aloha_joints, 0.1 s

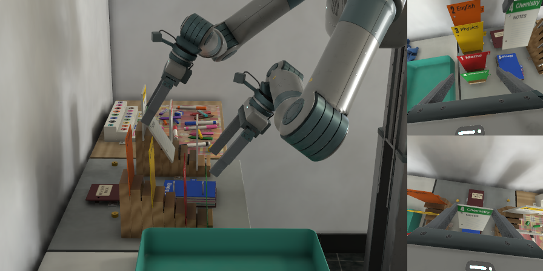R joints 49 13 -69 108 23 -103 74, 606 11 257, 50 -1 -87, -2 -100 0, 104. L joints 36 46 -88 141 0 -94 88, 430 189 195, 61 -1 -79, -1 -100 0, 128. Torso joints 902. Base. Camera 477 1567 760, -1 -94 -34, -100 1 1
[0.634, 0.810, -1.541, 2.463, -0.005, -1.648, 1.536, 1.00, 0.862, 0.222, -1.203, 1.889, 0.400, -1.800, 1.289, 0.81, 0.902, 0.000, 0.000, 0.000]

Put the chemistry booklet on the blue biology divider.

[0.531, 0.818, -1.616, 2.435, -0.337, -1.619, 1.577, 1.00, 0.861, 0.191, -1.125, 1.743, 0.589, -1.804, 1.212, 0.75, 0.902, 0.000, 0.000, 0.000]
